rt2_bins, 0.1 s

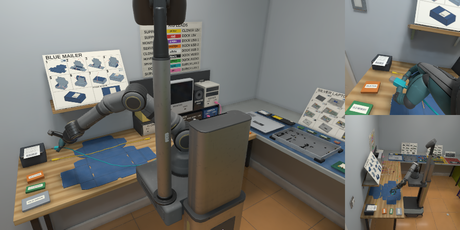R 429 477 179, 18 55 -82, 95 -31 0, 4, tips 15 26 90, 16 50 92, 6 37 53. Base. Camera -638 450 753, 80 -45 -40, -49 -87 -1

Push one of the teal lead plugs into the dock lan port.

0 134 124 139 128 128 128 255 128 128 128 128 128 128 128 128 128 128 128 128
